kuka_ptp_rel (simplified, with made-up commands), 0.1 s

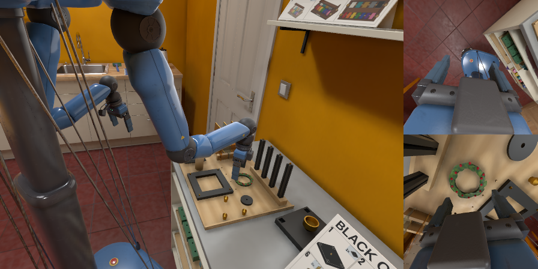R joints 14 12 83 0 -95 66, 500 -321 58, 0 0 -100, -98 -18 0, 94. L joints 6 -27 138 0 -99 0, 303 239 157, 20 2 -98, 10 -99 0, 94. Torso joints 831. Base. Camera -258 -640 671, 72 51 -48, 60 -79 6

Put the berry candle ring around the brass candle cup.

R: PTP_REL {A1 -0.01, A2 0.04, A3 -0.29, A4 -0.01, A5 0.24, A6 0.00}
L: PTP_REL {A1 0.05, A2 0.02, A3 -0.03, A4 0.02, A5 0.00, A6 -0.04}
